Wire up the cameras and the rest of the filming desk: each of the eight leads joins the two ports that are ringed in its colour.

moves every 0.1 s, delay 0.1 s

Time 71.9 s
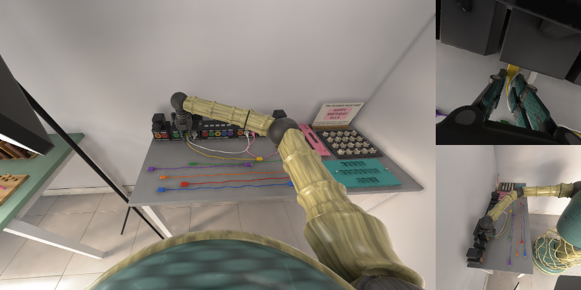C545 R455648407499600501600500507019e567601361

R501502505
R501501502
hold
hold
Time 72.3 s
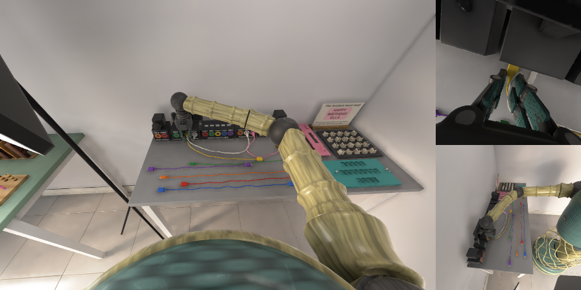C545 R455648407499600502600501507019e567601361

R500501500501500500510
R501499499501500500508e503503499
R501488497e502499500
R501476494500500500514e503490501
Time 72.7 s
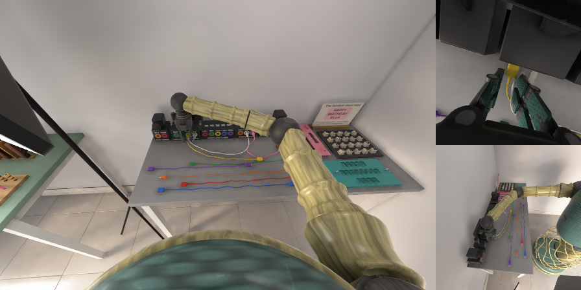C545 R455648406499600503600501507028e568601361

R504467490e505484502
R510466487500503500500e512484501
R525477486500512500500e527480499
R540490487500522500500e543481495
